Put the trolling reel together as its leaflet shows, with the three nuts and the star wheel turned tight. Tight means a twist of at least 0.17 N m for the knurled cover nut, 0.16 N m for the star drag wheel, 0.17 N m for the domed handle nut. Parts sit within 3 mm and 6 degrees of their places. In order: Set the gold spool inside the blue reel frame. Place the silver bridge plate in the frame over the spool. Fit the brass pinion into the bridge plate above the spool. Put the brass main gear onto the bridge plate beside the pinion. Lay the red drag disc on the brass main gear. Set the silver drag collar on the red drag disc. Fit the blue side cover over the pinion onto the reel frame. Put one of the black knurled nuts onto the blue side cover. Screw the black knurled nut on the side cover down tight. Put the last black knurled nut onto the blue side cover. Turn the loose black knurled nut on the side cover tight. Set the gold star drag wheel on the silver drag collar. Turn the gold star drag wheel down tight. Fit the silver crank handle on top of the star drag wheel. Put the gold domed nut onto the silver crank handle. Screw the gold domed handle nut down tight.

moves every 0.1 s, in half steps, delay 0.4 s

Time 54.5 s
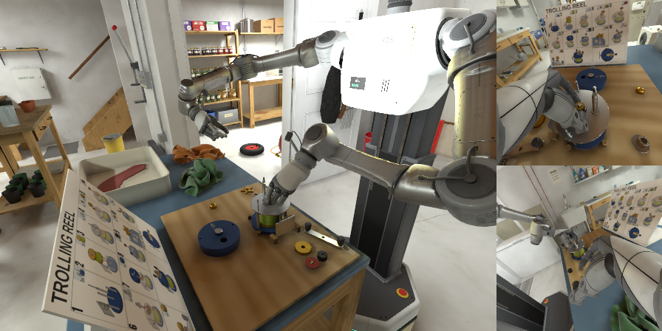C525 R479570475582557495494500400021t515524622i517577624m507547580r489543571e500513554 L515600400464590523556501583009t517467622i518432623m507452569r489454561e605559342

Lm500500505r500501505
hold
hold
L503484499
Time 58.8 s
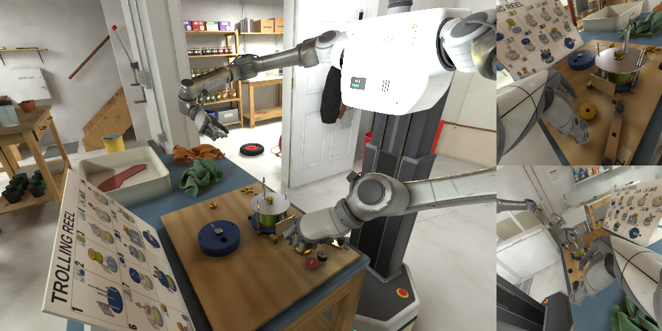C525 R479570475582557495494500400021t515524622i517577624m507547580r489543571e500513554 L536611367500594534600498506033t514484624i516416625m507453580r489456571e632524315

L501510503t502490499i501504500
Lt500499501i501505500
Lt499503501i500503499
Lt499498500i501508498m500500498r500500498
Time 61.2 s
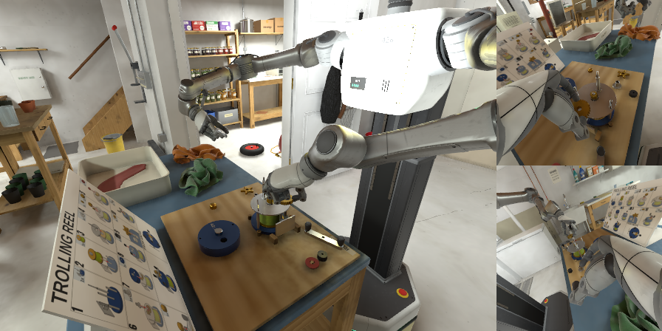C525 R479570475582557495494500400021t515524622i517577624m507547580r489543571e500513554 L523588388508594534599498483022t515477622i517426624m507452568r489454560e609506316

L482488533500514500500t501485497e448470533
L489506519t501485497e468496520
L498520508t501485497e485518508
L501514503t501485497i502514495e491514505
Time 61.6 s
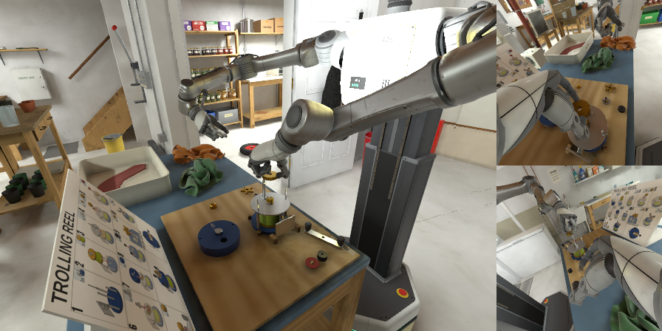C525 R479570475582557495494500400021t515524622i517577624m507547580r489543571e500513554 L514577402513594532594498467022t515477622i517426623m507452568r489454560e592493323

Lt501485496
L504500500t501485496
Lt501486496
Lt501486497
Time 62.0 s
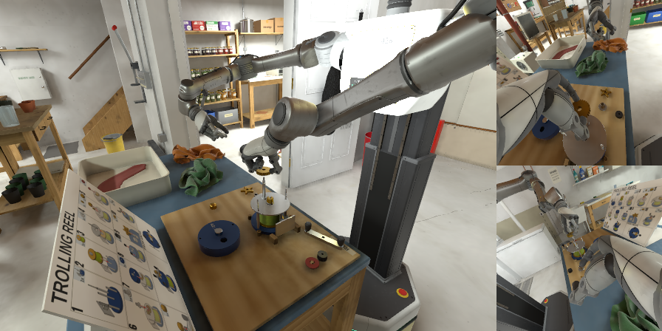C525 R479570475582557495494500400021t515524622i517577624m507547580r489543571e500513555 L511578407516594531592498461022t515477622i517426623m507452568r489454560e585491327

hold
Lt501485497
hold
hold
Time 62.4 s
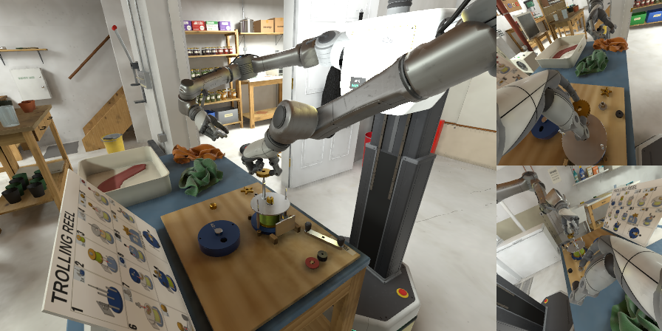C525 R479570475582557495494500400021t515524622i517577624m507547580r489543571e500513555 L511579407515594531592498461022t515477622i517426624m507452568r489454560e585492327

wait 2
L505504498501502503500
L505512498502504505500
L504516500
L503516499
L503516499
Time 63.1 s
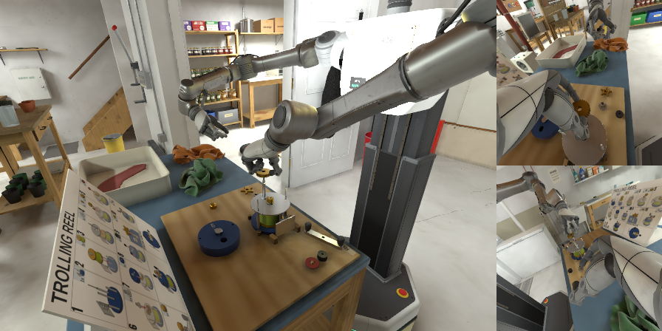C525 R479570475582557495494500400021t515524622i517577624m507547580r489543571e500513555 L511579407515594531592498461022t515477622i517426624m507452568r489454560e585492327

L504514500
L504508500
hold
hold
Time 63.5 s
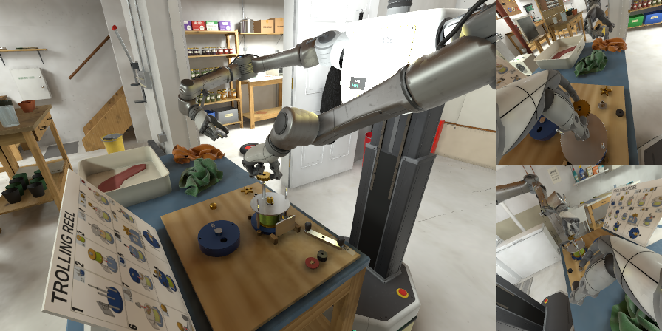C525 R479570475582557495494500400021t515524622i517577624m507547580r489543571e501513554 L511583407514594531591500459022t515477622i517426624m507452568r489454560e585496327

L502498501
hold
hold
L504508500
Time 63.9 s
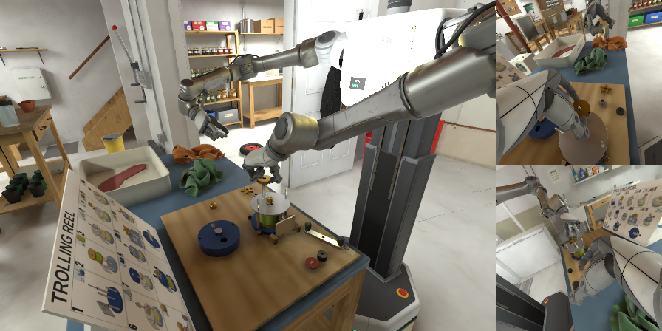C525 R479570475582557495494500400021t515524622i517577624m507547580r489543571e500513555 L511585407514594531591500459022t515477622i517426624m507452568r489454560e586498326

L504522500
L503534499502498501500
L503542499
L503544499500498500500
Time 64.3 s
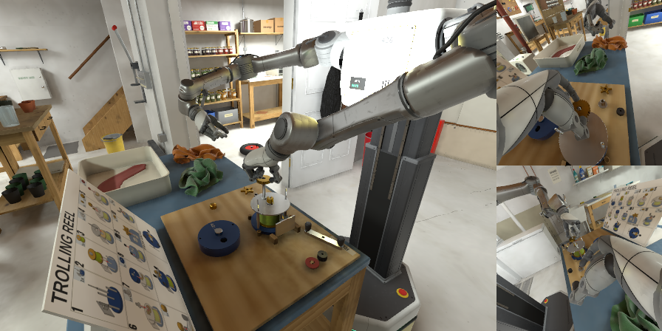C525 R479570475582557495494500400021t515524622i517577624m507547580r489543571e500513555 L511585407514594531591500459022t515477622i517426624m507452568r489454560e585498327

L502538501
L502526501
L503514499t502489498i502511497
L504506500t500496499i500504499
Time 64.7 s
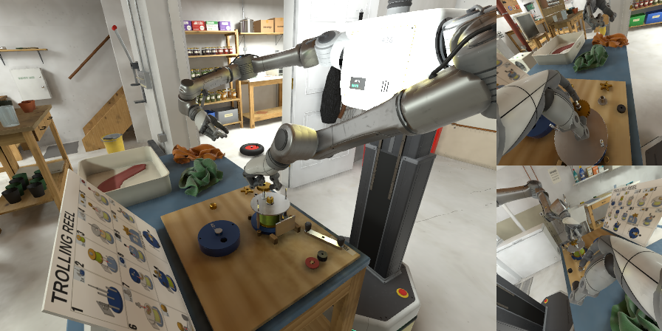C525 R479570475582557495494500400021t515524622i517577624m507547580r489543571e501513554 L511592407514594532592500460022t515477622i517426624m507452568r489454560e586506327

L504502500t500501500i500500499
Li500500499
Lt500501500i500499500
hold
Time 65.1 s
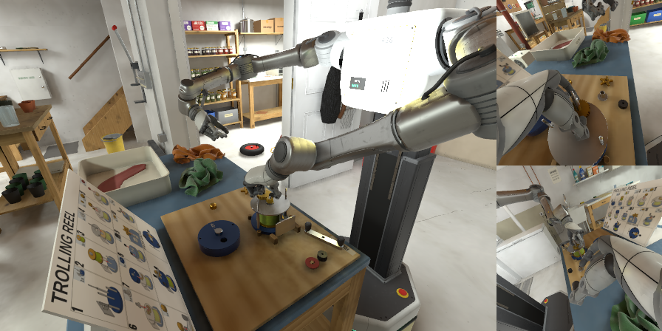C525 R479570475582557495494500400021t515524622i517577624m507547580r489543571e500513555 L511599407514594532592500460022t515477622i517426624m507452568r489454560e586511328

Lt500503500i500497500
hold
hold
Lt500500501i499498500m500501505r500502505
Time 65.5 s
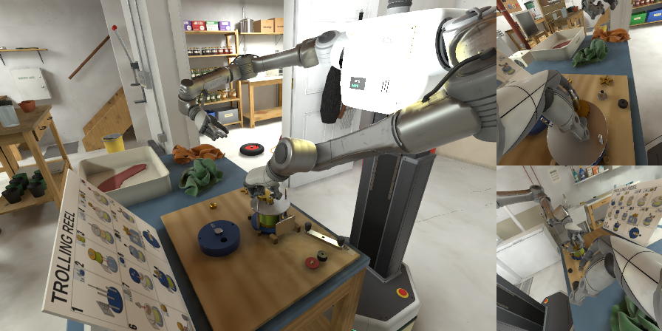C525 R479570475582557495494500400021t515524622i517577624m507547580r489543571e500513554 L511599407514594532592500460025t515479622i517424624m507452568r489454560e586512328

Lt500498500m500502508r501503507
Lm500502508r500502508
Lm500500507r500501506
Lr500500504
Lm500499503
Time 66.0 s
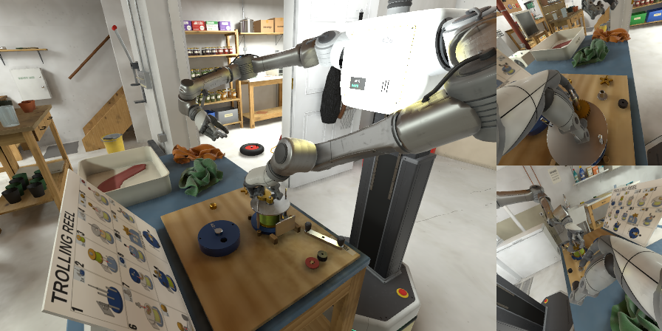C525 R479570475582557495494500400021t515524622i517577624m507547580r489543571e500513554 L511599407514594532592500460029t514481623i517420624m507452571r489455563e586512328

L502496501
L502482501r500500501
L503464499
L503440499
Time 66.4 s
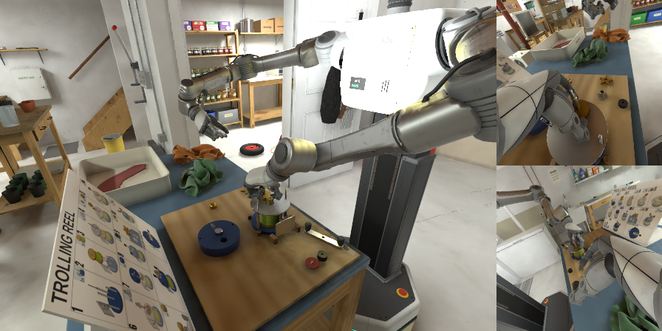C525 R479570475582557495494500400021t515524622i517577624m507547580r489543571e500513554 L511599407514594532592500460027t515479622i517420624m507453579r489457570e586512328

L507422495t500499500i500502500
L519426476501496498500t500498500e513422486
L531450451501490498500t500495499i501506498m500500498r500500498e538440476
L540490428500488500500t500501500i500501500m499500500r500500499e558480468
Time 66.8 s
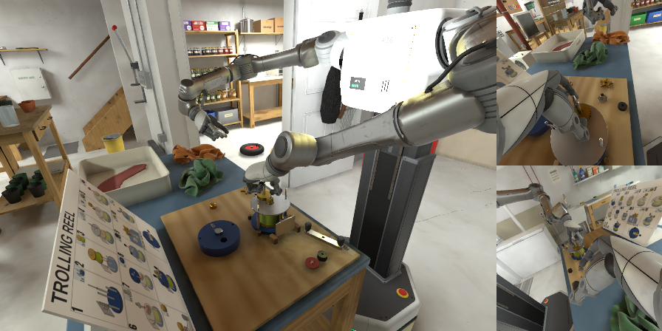C525 R479570475582557495494500400021t515524622i517577624m507547580r489543571e500513554 L511594407513594532592500461027t515479622i517420624m507453580r489457571e586509327

L548526416500486500500t500500501i500499500m500500501r500500501
L549540413501486498500t500501501r500500501
L547542412501486498500
L548542415498486499500
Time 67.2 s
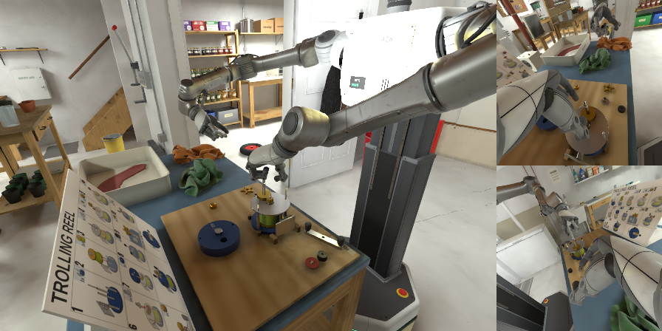C525 R479570475582557495494500400021t515524622i517577624m507547580r489543571e500513554 L515581400512594532594500465022t515476622i517424623m507453579r489457571e591495323

L548542415498486499500
L548542415500484500500
L548542415498484499500
L546540420498486499500
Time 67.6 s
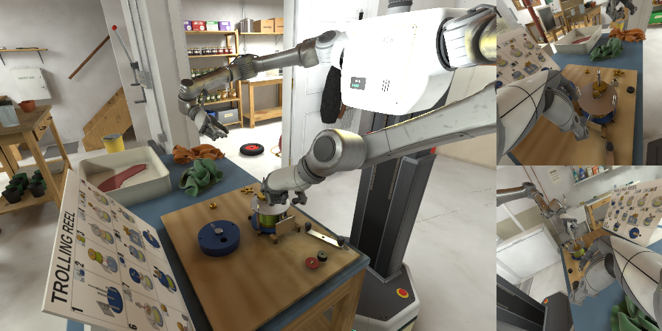C525 R479570475582557495494500400021t515524622i517577624m507547580r489543571e500513554 L525590380509594534597499476024t515478623i517421623m507453580r489457571e608499316

L541536429500488500500
L530526448500490500500
L519516465498494499500
L511506486
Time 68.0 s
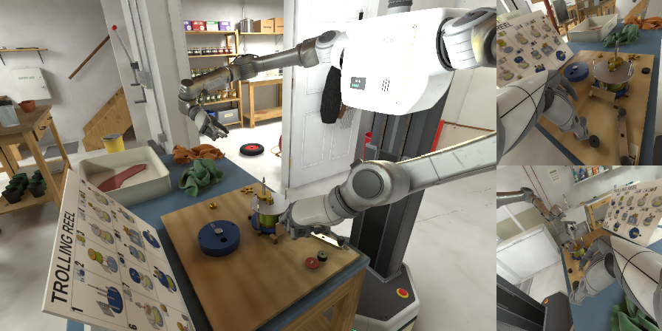C525 R479570475582557495494500400021t515524622i517577624m507547580r489543571e500513554 L535599361506594534599499487024t515477623i517421623m507453580r489457571e623503312

L504500495
hold
hold
hold
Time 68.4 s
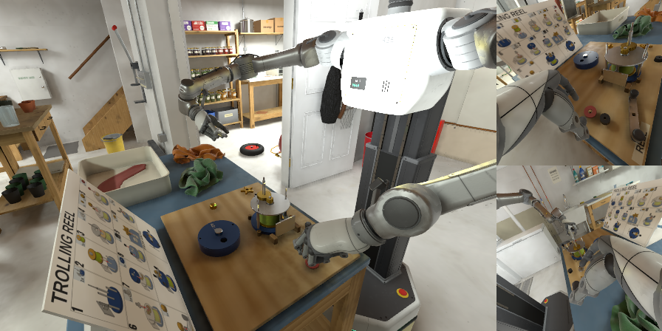C525 R479570475582557495494500400021t515524622i517577624m507547580r489543571e500513554 L540604350504594534600499493024t515477623i517421623m507453580r489457571e631504312

hold
hold
L500500504
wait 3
L501506507
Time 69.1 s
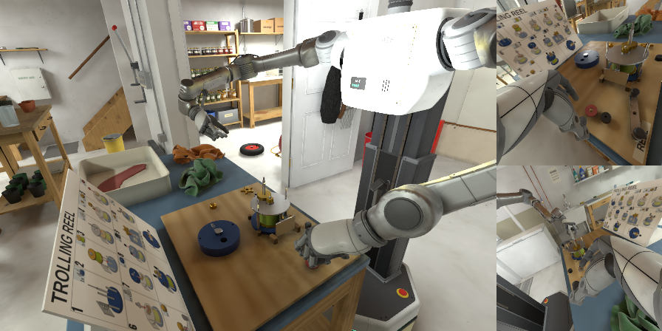C525 R479570475582557495494500400021t515524622i517577624m507547580r489543571e500513554 L540604350504594534600498493024t515477623i517421623m507453580r489457571e631504312

L497514514502498501500
L492524521
L493532523
L495532520500500500500
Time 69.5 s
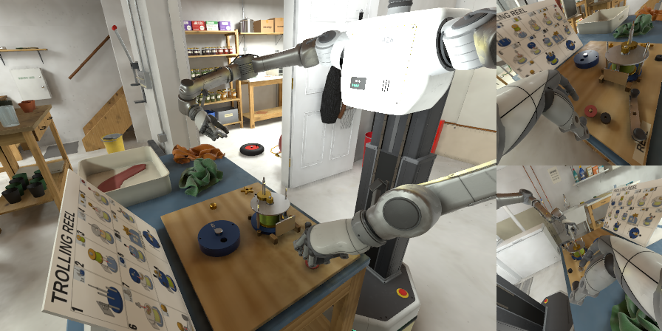C525 R479570475582557495494500400021t515524622i517577624m507547580r489543571e500513554 L540605351504594534600498493024t515477623i517421623m507453580r489457571e631504312

L497530514t500498499i500501500
L499524511t501494499i500505500
L503520508t502491500i501508501
L503510504t500499500i501504500
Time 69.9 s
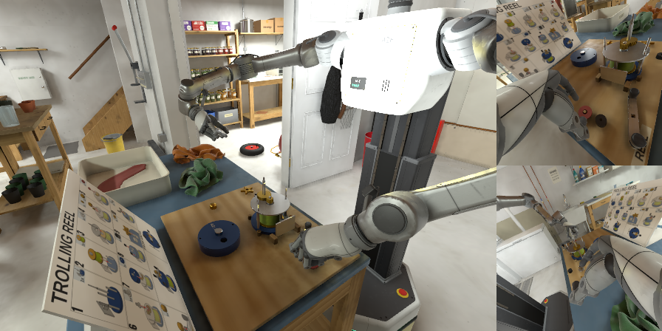C525 R479570475582557495494500400021t515524622i517577624m507547580r489543571e500513554 L538611355504594535600498494024t515477623i517421623m507453580r489457571e630512312

Lt500496500i501504499m500500499r500500499
Lt500499500i500502500m499500500r500500501
Lt501495500i500504500r500500501
Lt500498499i500502499r500500501
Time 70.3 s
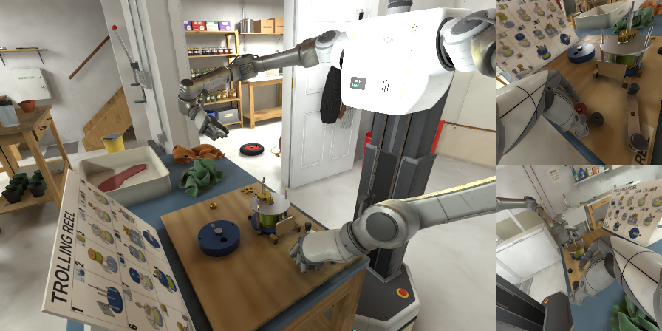C525 R479570475582557495494500400021t515524622i517577624m507547580r489543571e500513554 L538616357504594535600498494015t516471622i518427624m507453580r489457571e630518314

Lt500492498i501508497m500500497r500500497
Lt501487496i502513494
Lt501485496i502514494m501500496r500500497
Lt501484495i502515493m501500497r500500497
